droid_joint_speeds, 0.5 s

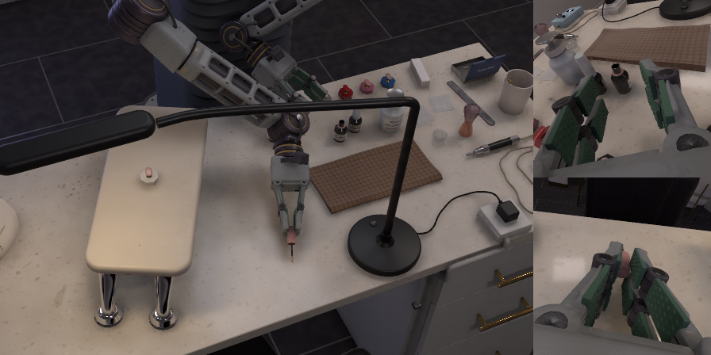R joints 81 15 -119 67 14 -67 -62, 817 -149 802, 87 -34 -35, -37 -93 0, 12. L joints 94 2 -126 106 42 -109 -35, 524 32 842, 78 49 -40, 53 -85 0, 48. Torso joints 291. Camera 1794 -678 2183, -60 29 -74, 40 92 3

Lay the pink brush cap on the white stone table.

[-0.01, -0.04, -0.05, -0.06, 0.01, 0.01, 0.04, 1.00, 0.00, 0.00, 0.00, 0.00, 0.00, 0.00, 0.00, 0.57, -0.002]
